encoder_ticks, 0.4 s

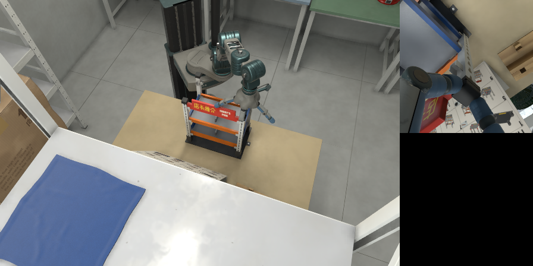R joints -30 45 24 54 -27 99 54, 614 -10 371, 4 -9 -100, 74 -67 8, 20, tips 0 -20 157, 126 0 136, 0 19 156, -124 0 137. Torso joints 585. Base. Camera 1277 -448 1481, -50 17 -85, 39 92 -4
1702,2565,2325,2665,1739,3177,2665,20,0,-20,157,126,0,136,0,19,156,-124,0,137,585,0,0,2048

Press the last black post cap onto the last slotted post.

1701,2564,2326,2662,1737,3179,2667,34,0,-29,154,126,0,136,0,25,155,-127,0,135,585,0,0,2048
